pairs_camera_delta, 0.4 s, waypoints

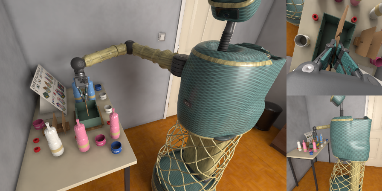R -397 21 1004, 9 96 25, -91 18 -38, 3. Base. Camera 737, 5 -84 -54

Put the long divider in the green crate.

position x=+3 y=+3 z=-6 rotation rx=-5.3 ry=+1.2 rz=-2.4 grip=-3 | base forward=+0 left=+0 turn_left=+0.0
